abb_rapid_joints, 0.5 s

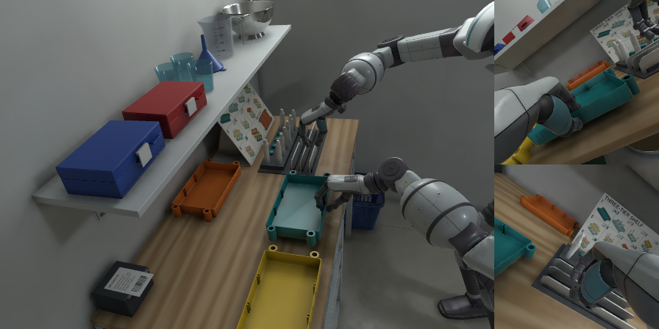R joints 71 63 -57 123 34 -83 75, 658 -308 106, 0 0 -100, 94 -33 0, 14, tips 21 41 153, 33 75 155, 9 75 154. L joints 68 42 -72 122 -3 -63 69, 668 14 51, 39 -12 -91, -88 25 -41, 0, tips 21 -49 153, 34 -67 155, 9 -69 155. Torso joints 451. Base. Camera 870 963 883, 4 -83 -55, -99 3 -12
T_ROB_R: MoveAbsJ [70.8,63.2,-56.7,123.5,33.9,-82.8,74.5], vmax, fine, tool0;
T_ROB_R: g_MoveTo 13.6;
T_ROB_R: Set_thumb [21.1,40.7,153.4];
T_ROB_R: Set_index [33.3,74.6,154.8];
T_ROB_R: Set_middle [8.7,74.7,154.4];
T_ROB_L: MoveAbsJ [67.9,41.9,-72.0,122.0,-2.6,-63.1,69.1], vmax, fine, tool0;
T_ROB_L: g_MoveTo 0.0;
T_ROB_L: Set_thumb [20.8,-48.9,153.1];
T_ROB_L: Set_index [33.6,-67.3,154.8];
T_ROB_L: Set_middle [8.8,-69.1,154.6];
Set_torso [451.2];
Set_base [0.0,0.0,0.0];

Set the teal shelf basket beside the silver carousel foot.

T_ROB_R: MoveAbsJ [70.7,63.2,-56.7,123.5,33.9,-82.8,74.6], vmax, fine, tool0;
T_ROB_R: g_MoveTo 13.9;
T_ROB_R: Set_thumb [21.0,40.7,153.4];
T_ROB_R: Set_index [33.9,74.6,154.9];
T_ROB_R: Set_middle [8.7,74.8,154.5];
T_ROB_L: MoveAbsJ [66.8,41.6,-73.1,120.2,-4.9,-61.5,70.5], vmax, fine, tool0;
T_ROB_L: Set_thumb [23.7,-65.0,147.8];
T_ROB_L: Set_index [31.8,-58.6,151.8];
T_ROB_L: Set_middle [8.0,-60.1,150.0];
Set_base [0.2,0.0,0.0];
